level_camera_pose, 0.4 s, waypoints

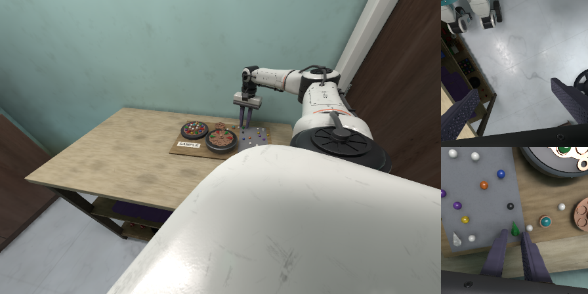R 130 458 668, 0 100 0, -89 0 46, 24. L -453 28 -183, 0 100 0, -49 0 -87, 128. Base. Head -61 43. Camera 483, 0 68 73, 100 0 0
R532614417500600500411500546024 L387507204500600500451500413128 B500500500 E500500

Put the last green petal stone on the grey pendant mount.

R532615417500600500411500546011
